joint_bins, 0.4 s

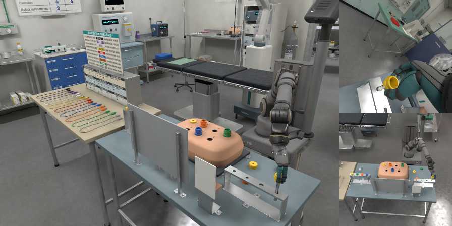R joints -46 31 -24 78 21 37 -14, 551 293 175, 0 0 -100, 86 50 0, 31, tips 13 15 104, 20 59 106, 5 59 105. Torso joints 471. Base. Camera 1308 581 757, -60 -69 -40, -74 67 -4

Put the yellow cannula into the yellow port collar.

135 92 126 158 123 134 112 51 128 128 128 128 128 128 128 128 128 128 128 128 128
